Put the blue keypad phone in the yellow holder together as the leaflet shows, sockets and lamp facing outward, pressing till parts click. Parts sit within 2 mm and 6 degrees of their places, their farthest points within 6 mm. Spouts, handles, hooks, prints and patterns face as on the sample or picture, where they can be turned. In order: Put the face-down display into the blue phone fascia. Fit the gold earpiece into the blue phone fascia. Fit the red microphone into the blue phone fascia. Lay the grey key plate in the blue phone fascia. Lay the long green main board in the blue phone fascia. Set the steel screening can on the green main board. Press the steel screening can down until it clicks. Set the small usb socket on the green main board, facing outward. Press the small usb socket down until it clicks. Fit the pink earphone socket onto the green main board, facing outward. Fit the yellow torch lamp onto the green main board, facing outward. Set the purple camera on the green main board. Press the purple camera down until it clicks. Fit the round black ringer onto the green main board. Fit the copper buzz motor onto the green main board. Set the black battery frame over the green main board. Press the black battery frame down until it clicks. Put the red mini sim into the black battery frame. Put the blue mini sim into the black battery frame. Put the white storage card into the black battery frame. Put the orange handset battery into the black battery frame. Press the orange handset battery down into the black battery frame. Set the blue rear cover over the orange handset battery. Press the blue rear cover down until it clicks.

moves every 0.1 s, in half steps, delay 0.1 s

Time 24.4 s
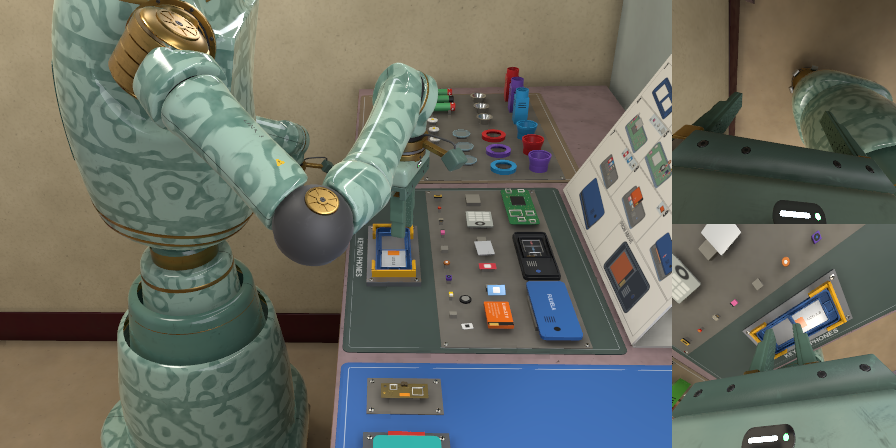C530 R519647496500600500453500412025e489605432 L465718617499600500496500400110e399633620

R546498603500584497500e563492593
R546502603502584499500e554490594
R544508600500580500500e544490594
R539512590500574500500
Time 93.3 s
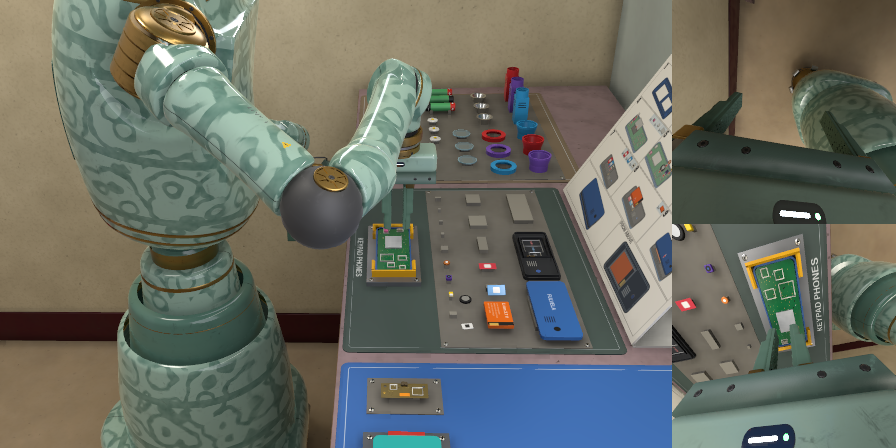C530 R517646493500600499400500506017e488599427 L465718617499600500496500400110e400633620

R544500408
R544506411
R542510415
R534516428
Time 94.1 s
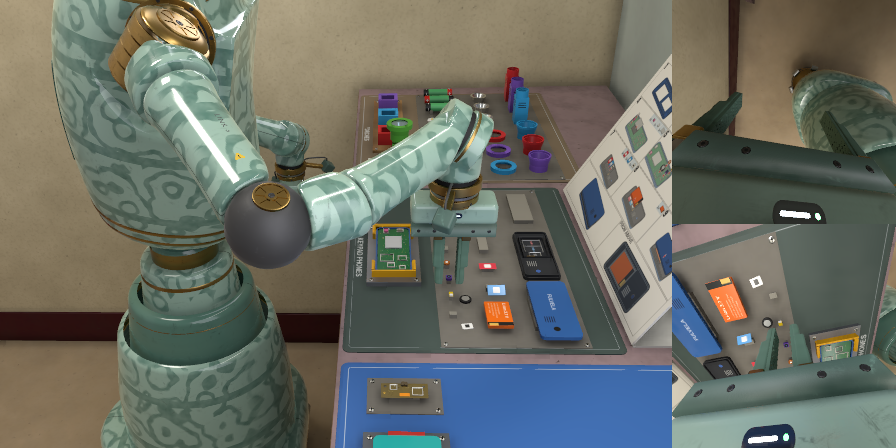C530 R532650461499600499400500506017e475598417 L465718617499600500496500400110e400633620

hold
hold
hold
hold
hold
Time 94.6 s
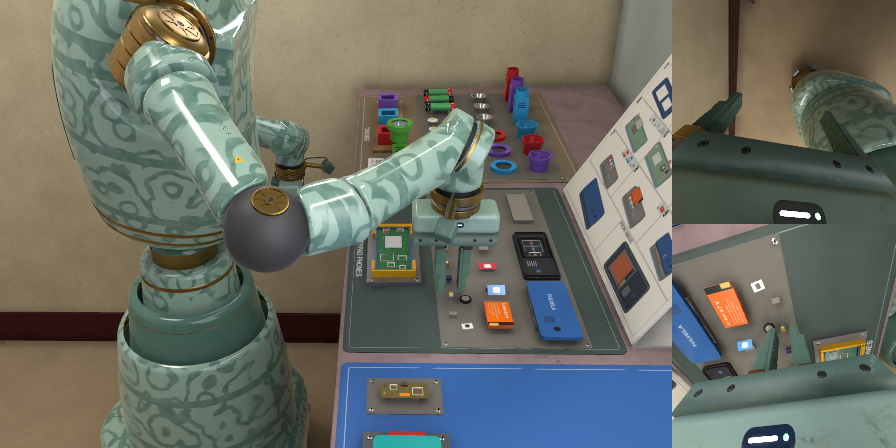C530 R532652461500600499400500506017e475599417 L465718617499600500496500400110e400633620

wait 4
R501502502500494500500
R501506502500490500500
R501510502
R501510502
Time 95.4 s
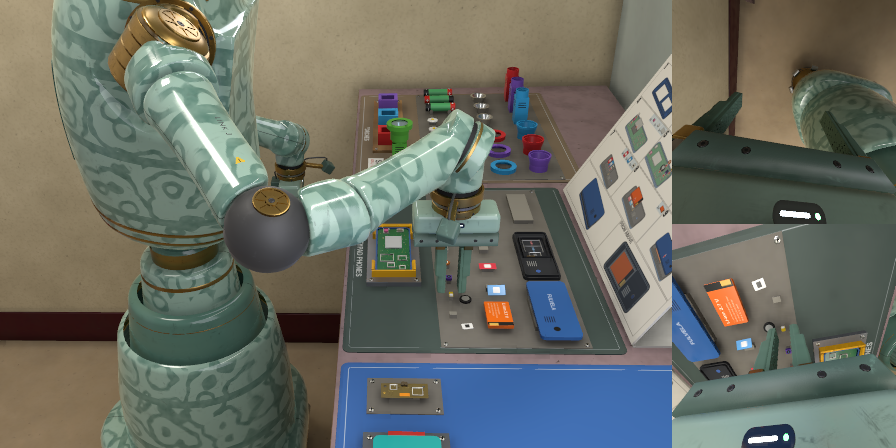C530 R533652461500600499400500502017e475599418 L465718617499600500496500400110e400633620

R500506500
hold
hold
R500500500
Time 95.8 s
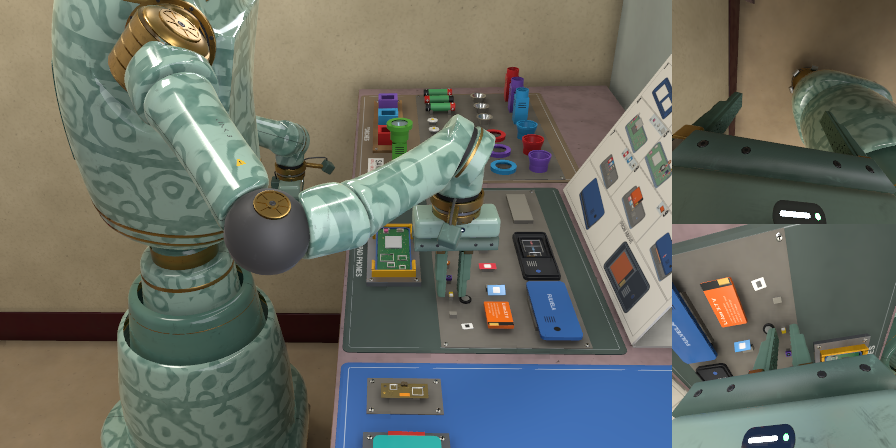C530 R533654461500600499400500502017e475600418 L465718617499600500496500400110e400633620

hold
R500500500500500500489
hold
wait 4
R498494501
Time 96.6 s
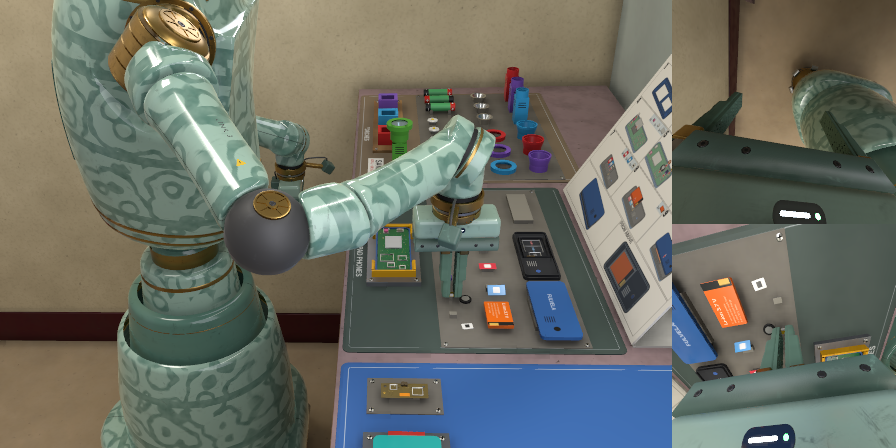C530 R533654461500600499400500502005e475600418 L465718617499600500496500400110e400633620

R498488501
R497478502
R492468509
R473464527500502500500
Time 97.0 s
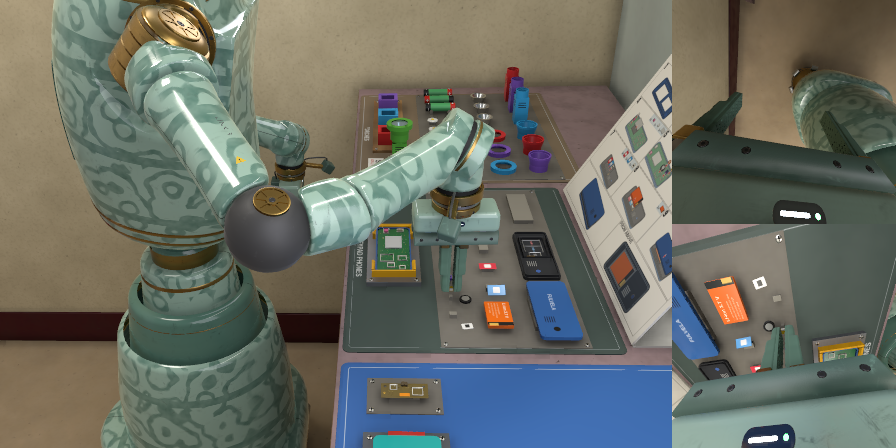C530 R532650462500600499400500502005e475598417 L465718617499600500496500400110e400633620

R453466544500504500500
R443480554
R443494554500502500500
R453512547501502502500
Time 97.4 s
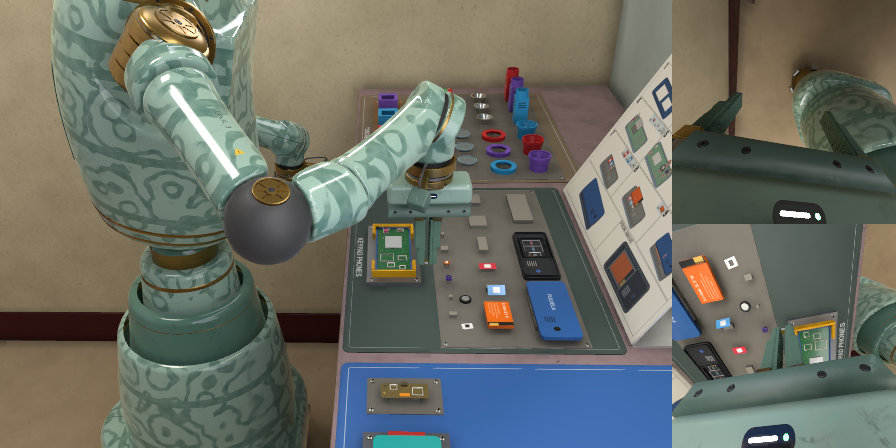C530 R522645472501600499400501504005e476596417 L465718617499600500496500400110e400633620

R464522536501504502500
R480526520
R492522506
R498512501
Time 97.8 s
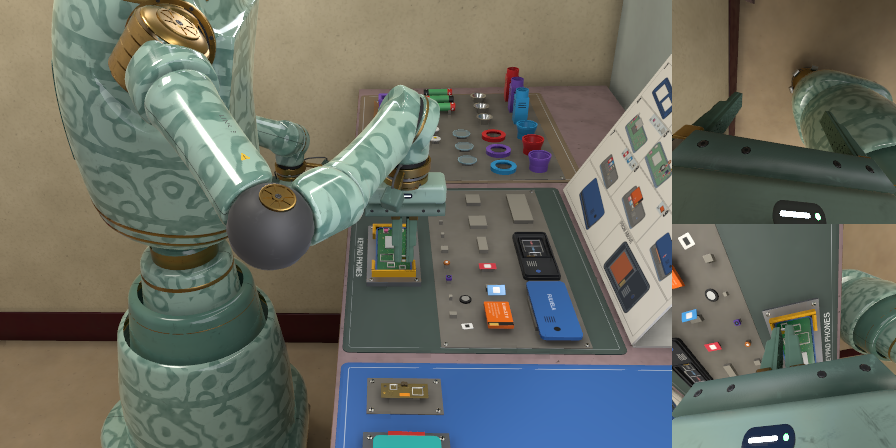C530 R517650477500600499400500506005e476598418 L465718617499600500496500400110e400633620

hold
hold
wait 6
R499502498
R499506498500502500500
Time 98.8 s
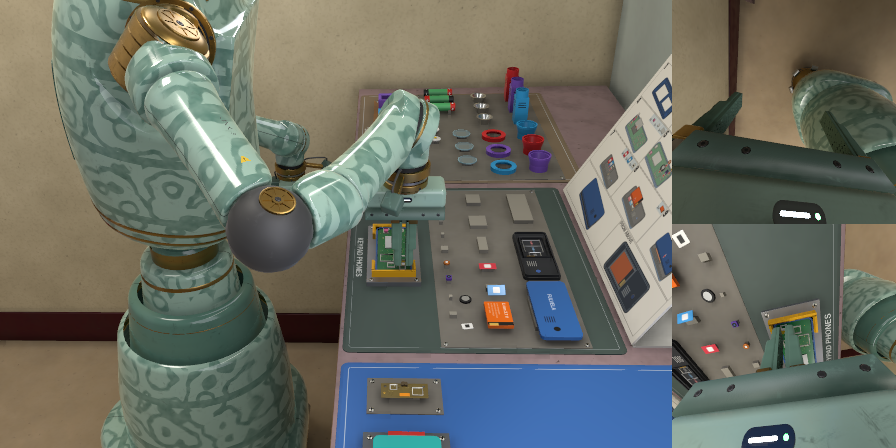C530 R517651477500600499400500505005e476599418 L465718617499600500496500400110e400633620

R500508500
R500508500
R500506500
hold
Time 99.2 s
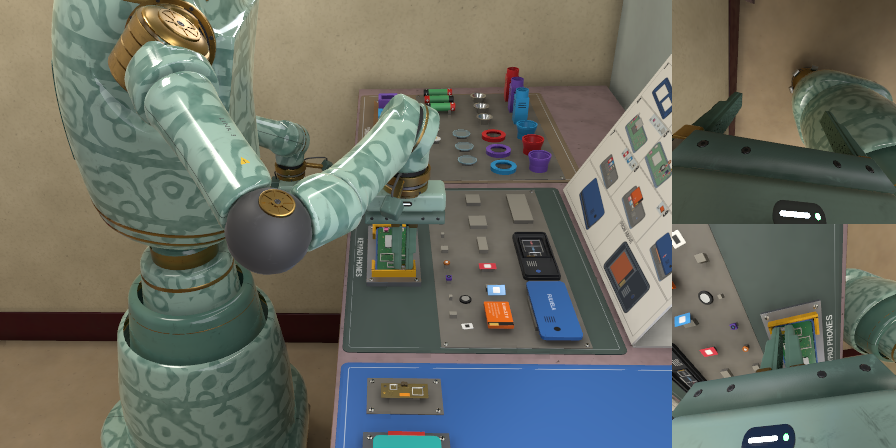C530 R517652477500600499400500506005e475600418 L465718617499600500496500400110e400633620

hold
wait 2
R497500500
R497498500
hold
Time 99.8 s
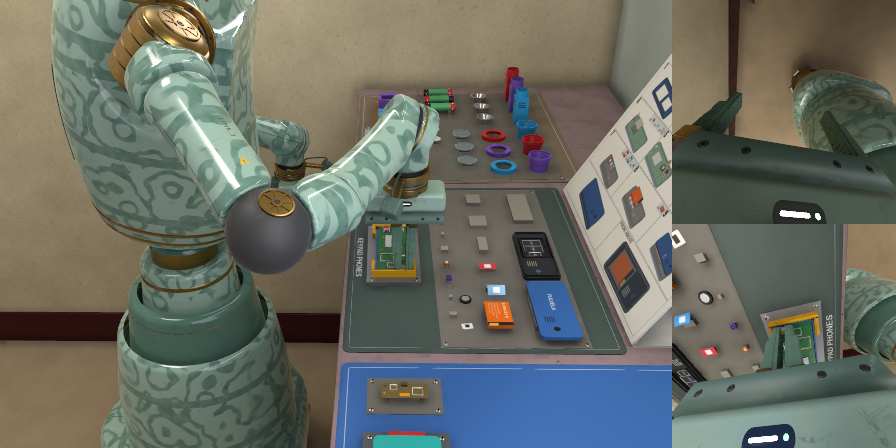C530 R517652477500600499400500506005e475600418 L465718617499600500496500400110e400633620

R500498500
R500500503
R500502503
R500504500
hold
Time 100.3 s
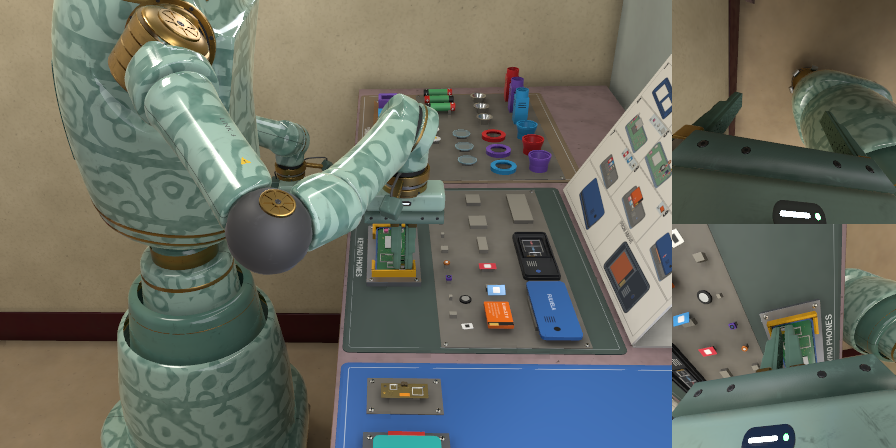C530 R517652477500600499400500506005e475600418 L465718617499600500496500400110e400633620

hold
R499500498500500500504
hold
R500498500
